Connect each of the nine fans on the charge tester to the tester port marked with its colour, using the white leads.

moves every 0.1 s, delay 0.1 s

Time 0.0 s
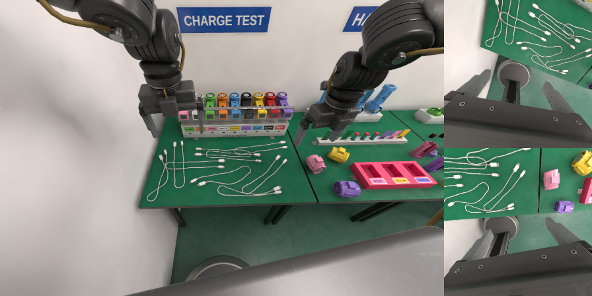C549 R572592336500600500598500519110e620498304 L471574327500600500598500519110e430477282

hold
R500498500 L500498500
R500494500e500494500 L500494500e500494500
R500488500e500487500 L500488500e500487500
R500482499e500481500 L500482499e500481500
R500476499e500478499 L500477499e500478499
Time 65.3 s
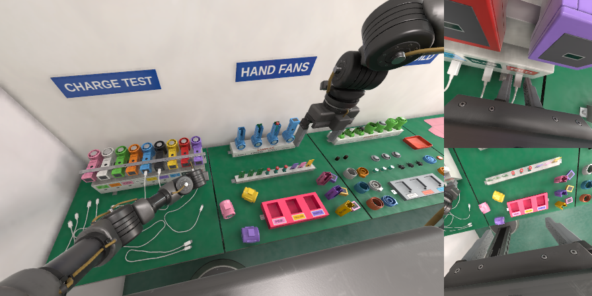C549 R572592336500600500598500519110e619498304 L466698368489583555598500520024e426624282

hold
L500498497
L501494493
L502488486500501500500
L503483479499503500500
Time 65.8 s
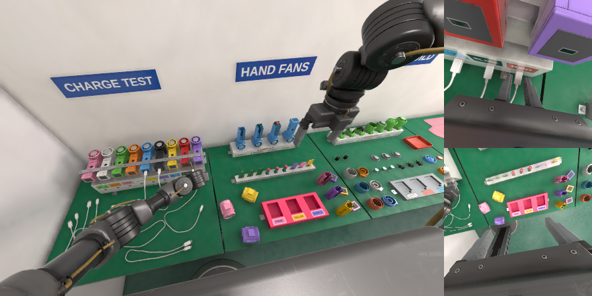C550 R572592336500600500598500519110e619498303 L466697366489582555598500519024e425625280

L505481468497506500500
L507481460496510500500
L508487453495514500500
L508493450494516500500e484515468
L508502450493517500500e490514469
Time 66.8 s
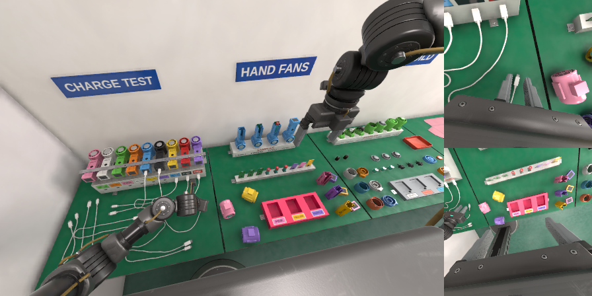C549 R572592336500600500598500519110e619498304 L473694327510591540597500475024e410635257

L500508496
hold
hold
hold
L501505501
L501511501500501500500
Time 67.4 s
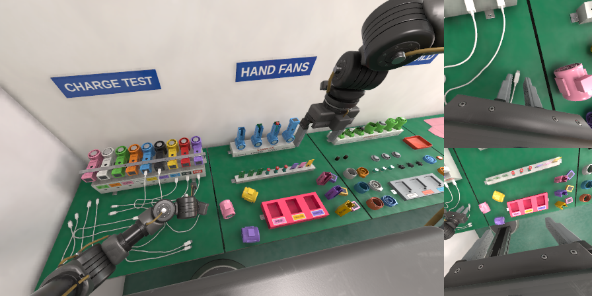C549 R572592336500600500598500519110e619498304 L473697326510591539597500475024e410635257

L500516501
L500518501
L500517500
L500513500
L500509500
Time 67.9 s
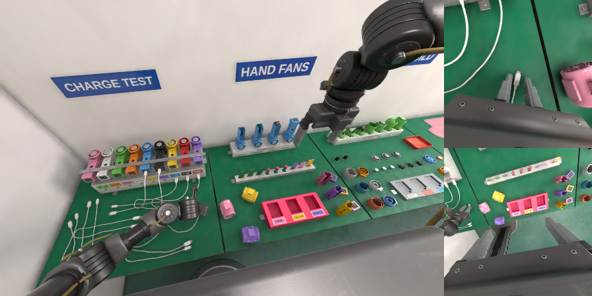C549 R572592336500600500598500519110e619498303 L474704326510591539597500474024e410635258

L500506500
L500502500500500499500
hold
L500500499
L500500499500500500476
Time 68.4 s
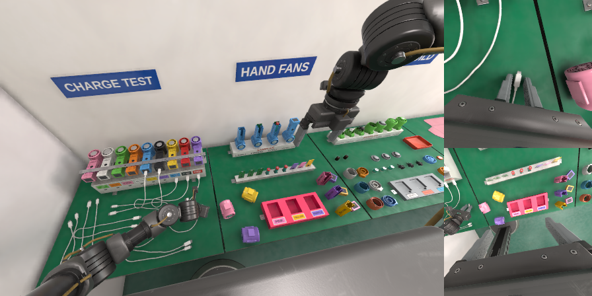C549 R572592336500600500598500519110e619498303 L474707326511591539596500474024e411635258

hold
hold
hold
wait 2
L500496500
L499490501
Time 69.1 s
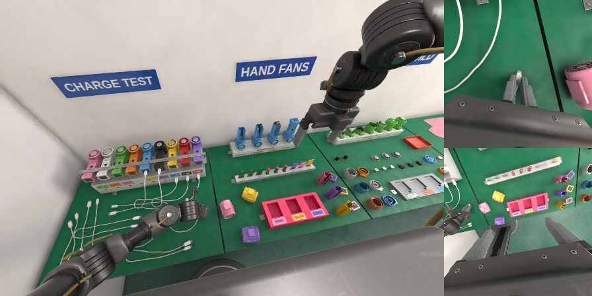C549 R572592336500600500598500519110e619498303 L474707326511591539596500474010e410635258

L498481502500499500500
L497472504500497500500e499500499
L493462508500493500500
L489456514501489500500
L485456520501486501500
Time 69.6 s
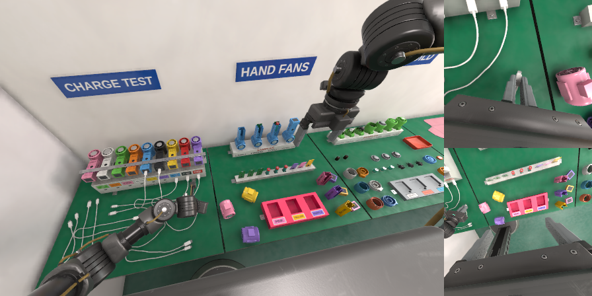C549 R572592336500600500598500519110e619498304 L471693329509591540598499480010e412636256

L482458525501484501500
L479463529500483500500
L478467534500483500500
L479475539500485501500
L481481542501487501500
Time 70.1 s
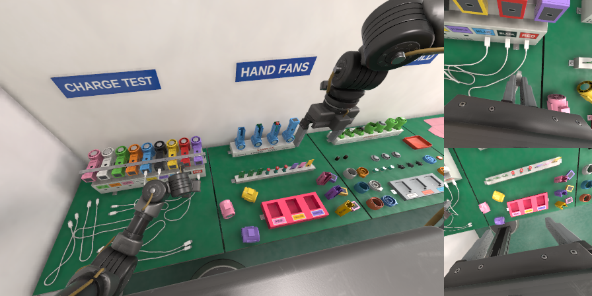C549 R572592336500600500598500519110e619498304 L462675341498591542600499506010e426638258

L484488539501491500500
L488494533501495500500
L494498522
L496499513
L499499506500500500500
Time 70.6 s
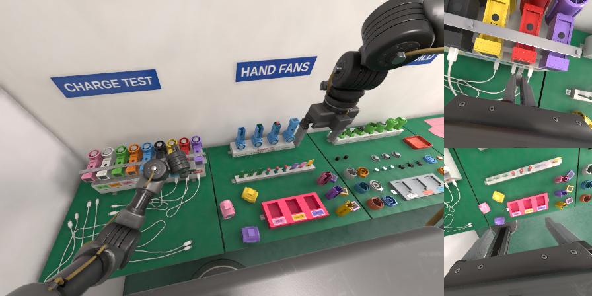C550 R572592336500600500598500519110e619498303 L455669359491590542598500520010e425631272

hold
hold
hold
hold
L500501501
L500501503499500499500
